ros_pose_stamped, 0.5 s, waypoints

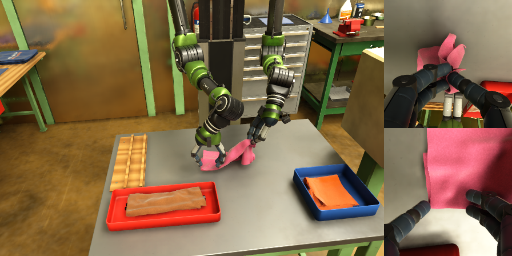R 561 -74 887, 0 2 -100, -6 100 2, 46, tips 0 -32 146, 12 31 147, -12 31 147. L 525 87 960, 5 -44 -90, 99 10 0, 0, tips 0 8 145, 12 -4 147, -12 -4 146. Base. Camera 1372 -87 1560, -84 -5 -54, -3 100 -4
right_pose: {position: {x: 0.5611, y: -0.0742, z: 0.8868}, orientation: {x: -0.029, y: 1.000, z: 0.008, w: 0.001}}
right_gripper: {position: 0.0460}
right_thumb: {thumb_x: 0.0000, thumb_y: -0.0321, thumb_z: 0.1458}
right_index: {index_x: 0.0115, index_y: 0.0311, index_z: 0.1466}
right_middle: {middle_x: -0.0115, middle_y: 0.0310, middle_z: 0.1469}
left_pose: {position: {x: 0.5255, y: 0.0870, z: 0.9603}, orientation: {x: 0.653, y: 0.723, z: -0.150, w: 0.168}}
left_gripper: {position: 0.0000}
left_thumb: {thumb_x: 0.0000, thumb_y: 0.0078, thumb_z: 0.1445}
left_index: {index_x: 0.0115, index_y: -0.0045, index_z: 0.1468}
left_middle: {middle_x: -0.0115, middle_y: -0.0042, middle_z: 0.1464}
base: {forward: 0.0000, left: 0.0000, turn_left: 0.000}

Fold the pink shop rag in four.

right_pose: {position: {x: 0.5612, y: -0.0745, z: 0.8746}, orientation: {x: 0.001, y: 1.000, z: 0.008, w: 0.000}}
right_gripper: {position: 0.0464}
right_thumb: {thumb_x: 0.0000, thumb_y: -0.0323, thumb_z: 0.1458}
right_middle: {middle_x: -0.0115, middle_y: 0.0312, middle_z: 0.1469}
left_pose: {position: {x: 0.5254, y: 0.0869, z: 0.9604}, orientation: {x: 0.653, y: 0.723, z: -0.150, w: 0.169}}
left_thumb: {thumb_x: 0.0000, thumb_y: -0.0142, thumb_z: 0.1327}
left_index: {index_x: 0.0115, index_y: 0.0144, index_z: 0.1370}
left_middle: {middle_x: -0.0115, middle_y: 0.0140, middle_z: 0.1367}
base: {forward: 0.0002, left: -0.0001, turn_left: 0.000}
